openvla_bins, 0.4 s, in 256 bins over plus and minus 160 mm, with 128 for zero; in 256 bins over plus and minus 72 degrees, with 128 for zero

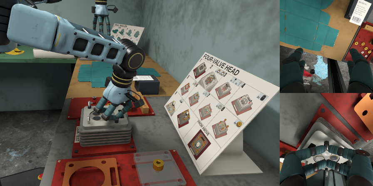R -90 78 638, -28 81 52, -62 27 -74, 2, tips 19 -9 108, 19 10 108, -19 6 107, -19 -6 107. L -206 -327 1068, -7 92 38, 48 37 -80, 112, tips 19 66 131, 19 -66 131, -19 -66 131, -19 66 131. Base. Camera 1213, 7 -92 -38

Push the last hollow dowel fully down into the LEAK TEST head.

127 137 132 128 128 128 0 128 128 128 128 128 128 128 128 128 128 128 128 127 128 129 128 128 128 255 128 128 128 128 128 128 128 128 128 128 128 128 128 128 128
